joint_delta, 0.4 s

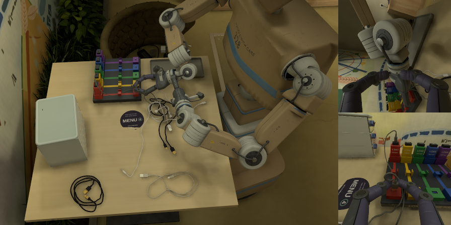R joints 61 14 -87 100 -40 -105 -136, 511 -130 67, 89 -26 -37, -27 -96 1, 8, tips 0 -12 145, 0 13 146. L joints 46 17 -36 89 -70 13 50, 373 -41 148, -14 -96 -23, -19 25 -95, 18, tips 0 18 130, 0 -17 131. Torso joints 397. Base. Camera 685 730 1124, -20 -53 -82, -94 34 1

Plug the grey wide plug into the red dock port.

R502498495495500503505492t500537474i500449456 L499500500501500500500499t500501500i500500500 B500500500
